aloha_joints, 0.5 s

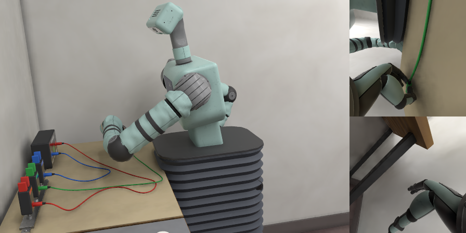R joints -56 19 -23 106 -85 -57 150, 64 -337 622, 32 -27 -91, 70 -58 41, 81, tips 13 -10 103, 18 89 104, 3 90 105. L joints 65 11 -71 92 109 -64 -87, 281 -193 803, 13 -63 -77, 98 20 0, 2, tips 15 -28 90, 15 -49 91, 5 -36 61. Torso joints 203. Base. Camera 346 1390 1358, -17 -95 -26, -98 19 -5
[1.136, 0.191, -1.245, 1.613, 1.909, -1.113, -1.517, 0.02, 0.015, -0.028, 0.090, 0.015, -0.049, 0.091, 0.005, -0.036, 0.061, -0.969, 0.334, -0.401, 1.852, -1.487, -0.994, 2.615, 1.00, 0.013, -0.010, 0.103, 0.018, 0.089, 0.104, 0.003, 0.090, 0.105, 0.203, 0.000, 0.000, 0.000]

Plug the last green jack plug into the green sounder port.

[1.218, 0.271, -1.206, 1.697, 1.819, -1.020, -1.295, 0.00, 0.016, -0.032, 0.088, 0.016, -0.045, 0.089, 0.006, -0.036, 0.056, -0.969, 0.334, -0.401, 1.852, -1.487, -0.994, 2.615, 1.00, 0.013, -0.010, 0.103, 0.018, 0.089, 0.104, 0.003, 0.090, 0.105, 0.204, 0.000, 0.000, 0.000]
